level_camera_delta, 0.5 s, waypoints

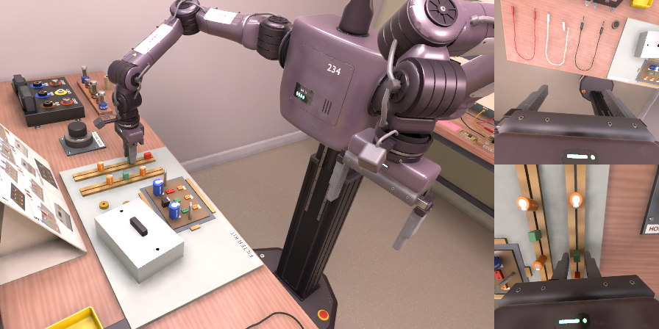R -281 740 982, 0 100 0, -63 0 78, 29. L 232 360 398, 0 100 0, -66 0 75, 110. Base. Camera 789, 8 59 80, 99 -14 0

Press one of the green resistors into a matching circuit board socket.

R500511500500500500500 L500500500 B500500500
